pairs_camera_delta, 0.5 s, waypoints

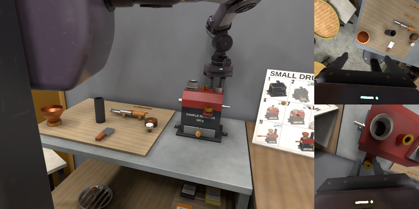R 251 -54 943, -3 93 36, -99 2 -15, 34. L -414 -224 799, -2 93 36, 100 4 -6, 110. Base. Camera 439, 2 -93 -36

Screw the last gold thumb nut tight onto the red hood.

R: position x=+2 y=+2 z=+0 rotation rx=+1.4 ry=-56.7 rz=-22.7 grip=-1 | L: position x=+1 y=+0 z=+1 rotation rx=-0.1 ry=+0.0 rz=+0.0 | base forward=+0 left=+0 turn_left=+0.0
